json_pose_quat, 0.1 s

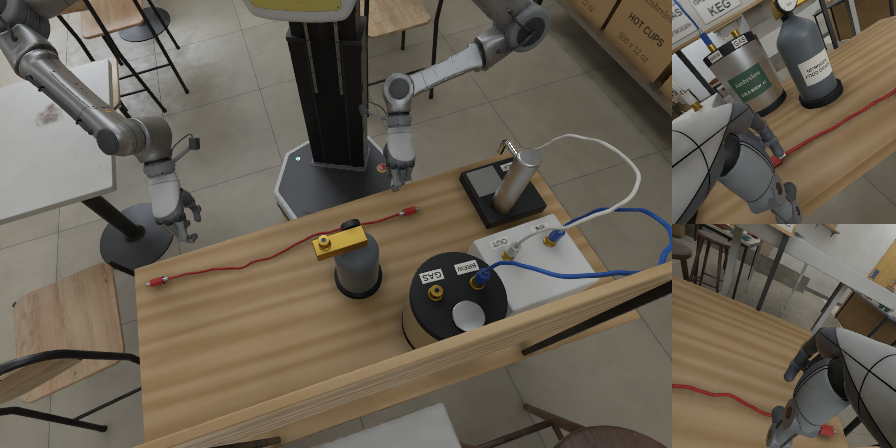R 599 -166 143, 9 20 -98, 97 22 14, 20, tips 16 25 122, 17 76 124, 7 47 80, -11 44 71. L 346 264 55, 24 -6 -97, -91 -35 -21, 20, tips 16 -25 122, 17 -77 123, 7 -47 80, -11 -43 71. Base. Camera 921 296 917, -44 -16 -88, -19 98 -8
{"right": {"position": [0.599, -0.166, 0.143], "rotation": [0.025, -0.615, -0.780, -0.108], "gripper": 0.020, "thumb": [0.016, 0.025, 0.122], "index": [0.017, 0.076, 0.124], "middle": [0.007, 0.047, 0.080], "ring": [-0.011, 0.044, 0.071]}, "left": {"position": [0.346, 0.264, 0.055], "rotation": [0.047, -0.812, 0.569, -0.117], "gripper": 0.020, "thumb": [0.016, -0.025, 0.122], "index": [0.017, -0.077, 0.123], "middle": [0.007, -0.047, 0.080], "ring": [-0.011, -0.043, 0.071]}, "base": [0.000, 0.000, 0.000]}

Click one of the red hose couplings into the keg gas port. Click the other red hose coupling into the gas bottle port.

{"right": {"position": [0.624, -0.197, 0.124], "rotation": [-0.022, -0.597, -0.799, -0.060], "index": [0.018, 0.075, 0.123], "middle": [0.007, 0.048, 0.079]}, "left": {"position": [0.355, 0.275, 0.052], "rotation": [0.105, -0.820, 0.560, -0.056], "thumb": [0.016, -0.026, 0.122], "ring": [-0.011, -0.043, 0.070]}}
